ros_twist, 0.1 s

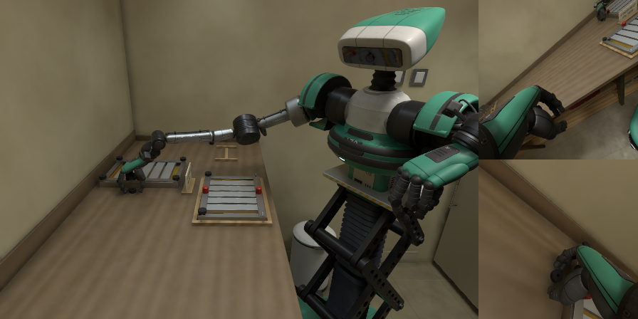R 643 -537 15, 1 1 -100, 87 -50 1, 40, tips 15 19 124, 24 74 125, 7 74 125, -10 40 66, -21 39 60. L 327 310 284, -1 0 -100, -88 48 1, 16, tips 15 -31 125, 23 -61 126, 7 -62 126, -10 -40 66, -21 -39 59. Base. Camera 844 552 573, -49 -79 -38, -86 52 3

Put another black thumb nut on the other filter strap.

right_twist: {linear: {x: 0.001, y: 0.004, z: 0.008}, angular: {x: 0.00, y: 0.00, z: 0.00}}
right_gripper: {position: 0.039}
right_thumb: {thumb_x: 0.000, thumb_y: 0.026, thumb_z: 0.000}
right_index: {index_x: 0.000, index_y: -0.024, index_z: 0.008}
right_middle: {middle_x: 0.000, middle_y: -0.025, middle_z: 0.000}
right_ring: {ring_x: 0.000, ring_y: 0.000, ring_z: 0.000}
right_little: {little_x: 0.000, little_y: 0.000, little_z: 0.000}
left_twist: {linear: {x: 0.000, y: 0.000, z: 0.000}, angular: {x: 0.00, y: 0.00, z: 0.00}}
left_gripper: {position: 0.016}
left_thumb: {thumb_x: 0.000, thumb_y: 0.000, thumb_z: 0.000}
left_index: {index_x: 0.000, index_y: 0.000, index_z: 0.000}
left_middle: {middle_x: 0.000, middle_y: 0.000, middle_z: 0.000}
left_ring: {ring_x: 0.000, ring_y: 0.000, ring_z: 0.000}
left_little: {little_x: 0.000, little_y: 0.000, little_z: 0.000}
cmd_vel: {linear: {x: 0.000, y: 0.000}, angular: {z: 0.00}}
